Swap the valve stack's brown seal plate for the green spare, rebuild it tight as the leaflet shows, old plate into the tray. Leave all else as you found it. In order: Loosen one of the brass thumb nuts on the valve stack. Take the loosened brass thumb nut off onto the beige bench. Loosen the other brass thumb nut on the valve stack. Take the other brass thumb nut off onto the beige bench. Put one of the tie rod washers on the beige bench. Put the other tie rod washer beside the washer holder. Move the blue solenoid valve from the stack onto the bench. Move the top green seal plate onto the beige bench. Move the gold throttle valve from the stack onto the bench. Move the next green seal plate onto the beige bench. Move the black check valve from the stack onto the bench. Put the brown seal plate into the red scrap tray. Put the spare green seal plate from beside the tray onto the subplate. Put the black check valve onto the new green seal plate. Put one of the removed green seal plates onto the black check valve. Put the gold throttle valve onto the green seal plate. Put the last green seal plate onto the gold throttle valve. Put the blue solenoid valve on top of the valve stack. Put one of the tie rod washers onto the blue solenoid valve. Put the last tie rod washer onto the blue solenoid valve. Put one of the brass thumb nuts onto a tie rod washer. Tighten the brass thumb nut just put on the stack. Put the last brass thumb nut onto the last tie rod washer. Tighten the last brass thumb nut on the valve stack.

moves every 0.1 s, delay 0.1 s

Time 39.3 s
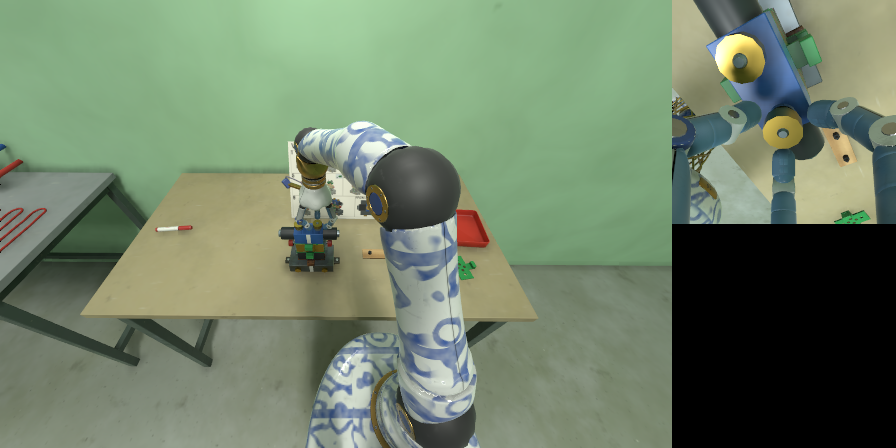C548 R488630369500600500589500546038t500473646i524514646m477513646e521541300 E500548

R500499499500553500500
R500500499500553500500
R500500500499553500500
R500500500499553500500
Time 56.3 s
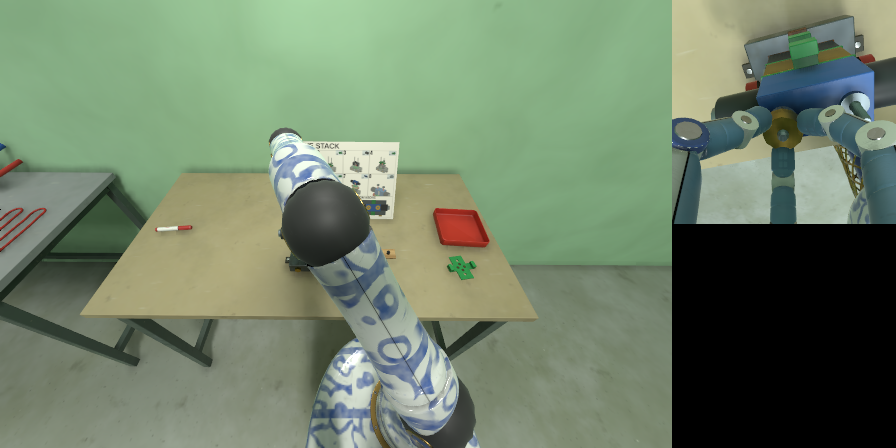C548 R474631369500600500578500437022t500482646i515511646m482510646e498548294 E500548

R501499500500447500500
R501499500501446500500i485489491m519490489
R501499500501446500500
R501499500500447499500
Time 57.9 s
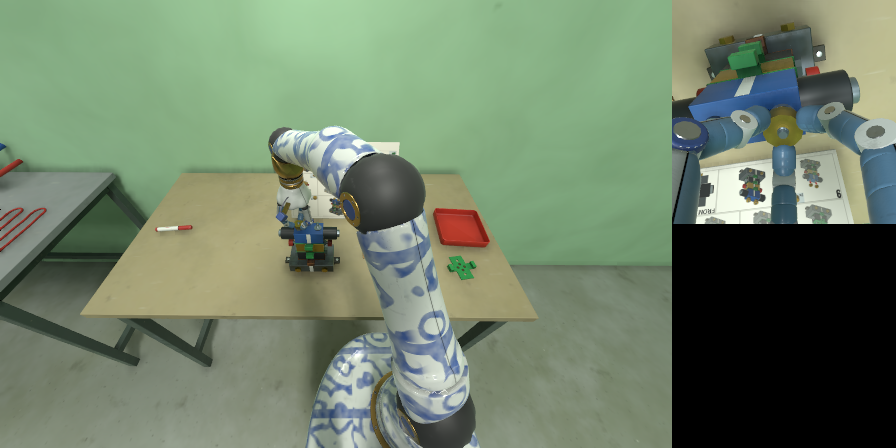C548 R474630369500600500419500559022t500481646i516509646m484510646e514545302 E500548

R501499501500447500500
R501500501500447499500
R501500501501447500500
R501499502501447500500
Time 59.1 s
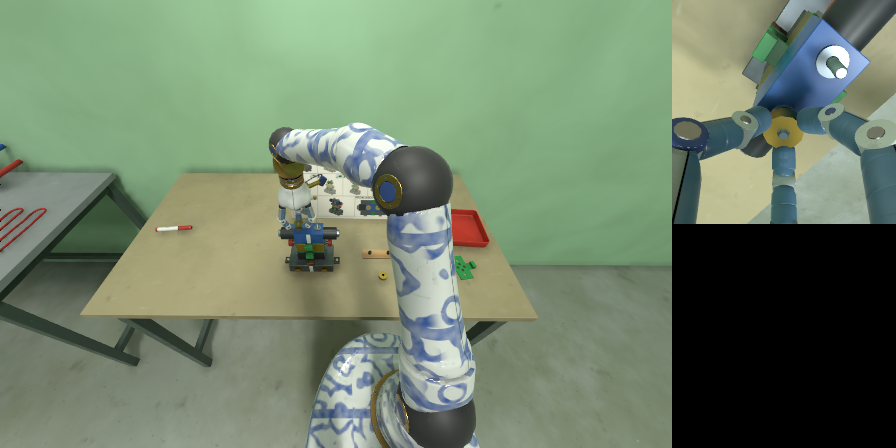C548 R474630369500600499520499402022t500482646i515510646m483510647e525547310 E500548

R500501500500466500500e513507512
R500502500499471499500i485487490m518488489e530519527
R500501500500476500500t500510496i490492495m512492494e538529535
R501500501500487501500t500503499i497499499m503499499e526522523
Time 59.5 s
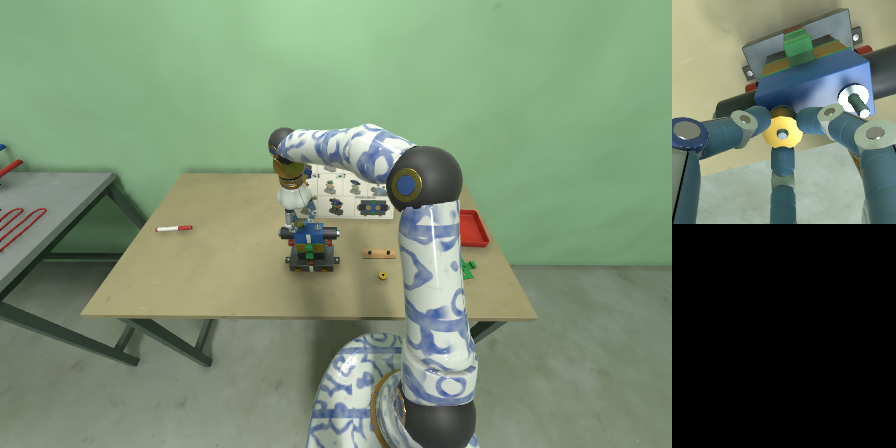C548 R474631369501600500569499428022t500481646i515509646m483509646e532551316 E500548

R500500501500496501500t500499500i500501500m499501500
Ri502501500m499501500
Rt500498500i502501500m499501500
Rt500498500i502501500m499501500
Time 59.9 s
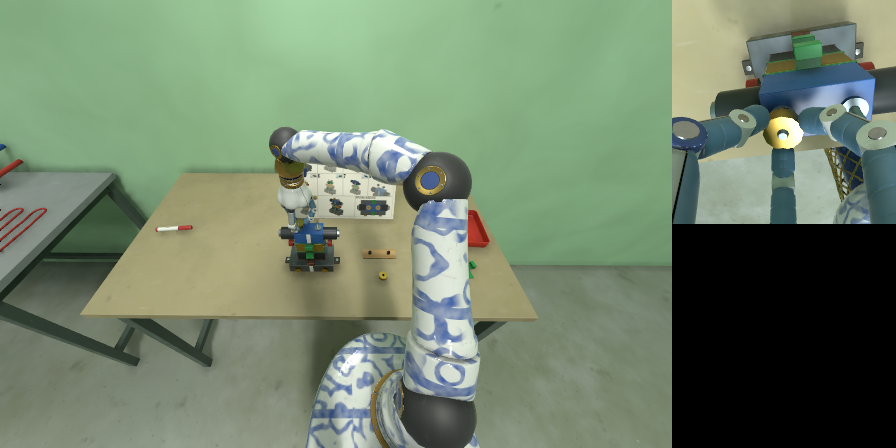C548 R474630370500600500577500437026t500480646i516511646m480511647e538556322 E500548

Rt500494500i505502500m496503500
Rt500495500i506502500m496503499
hold
R500500499m499501499
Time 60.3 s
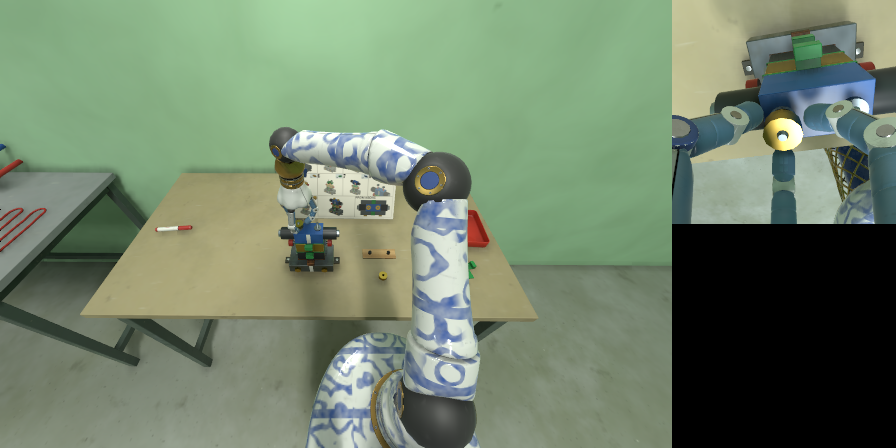C548 R474630370500600500577500436036t500474646i521513646m477513647e538556322 E500548

Rt500499500
hold
hold
R500500500500522500500
R500500500500544500500
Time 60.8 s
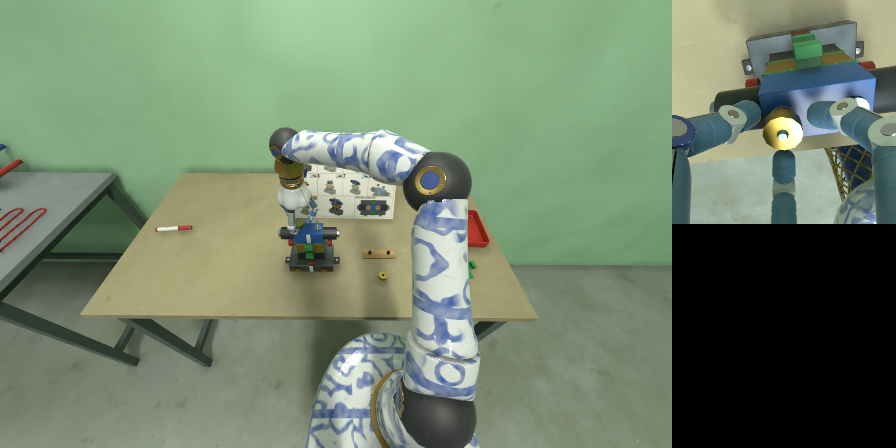C548 R474631369500600500575500433038t500473646i523514646m476514646e538556322 E500548

R500499500500552500500
R500499500499553500500
R500499500499554500500
R500500500500553500500
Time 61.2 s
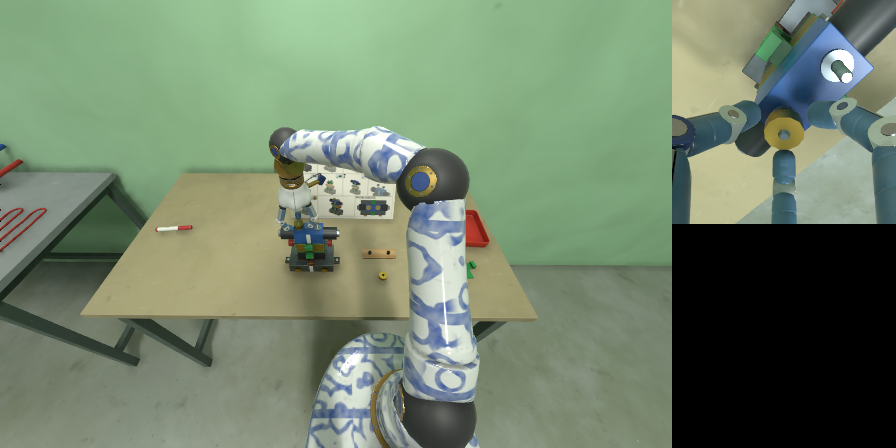C548 R474631369500600500506500400038t500473646i523514646m477514646e535552318 E500548

R500499500500553500500
R501499500500553500500
R500500500500553500500e493496494
R500500500499553500500
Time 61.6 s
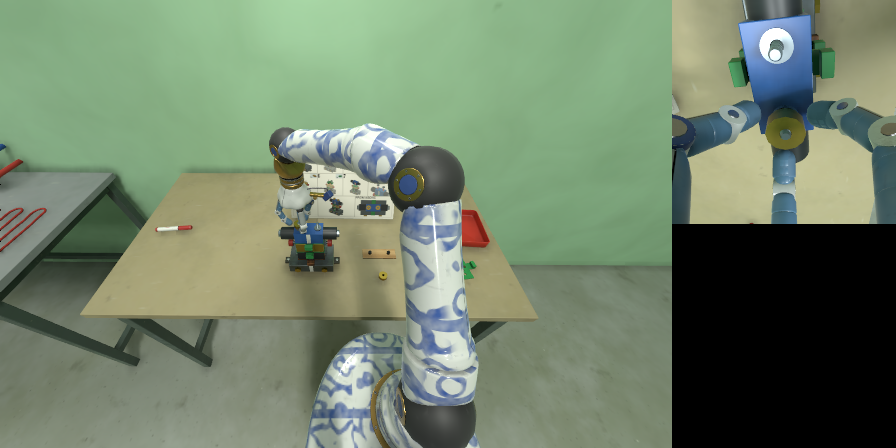C548 R474630369500600500433500426038t500473646i523514646m477514646e530549314 E500548

R501500500499553500500
R500499500500553500500
R500499500500553500500
R500500500499553500500
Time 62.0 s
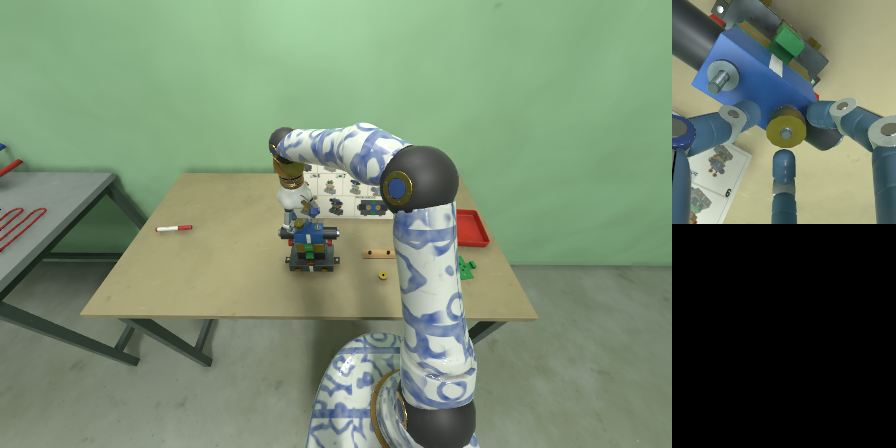C548 R474630370500600500400500496038t500473646i523514646m477514646e527547311 E500548

R500500500499554500500
R500499500500554500500
R500499500500553500500
R500500500500553500500
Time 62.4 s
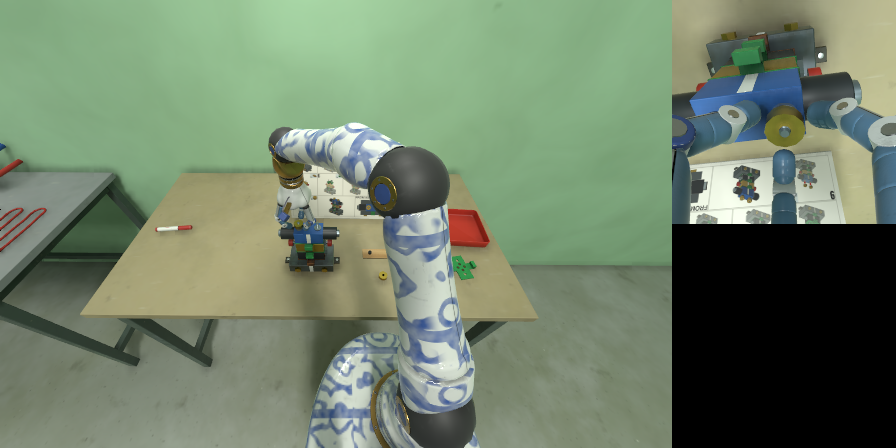C548 R474630369500600500428500570038t500473646i523514646m477514646e523546308 E500548

R500500500500553500500
R501499499500553500500
R501499499500553501500
R500500500500553501500
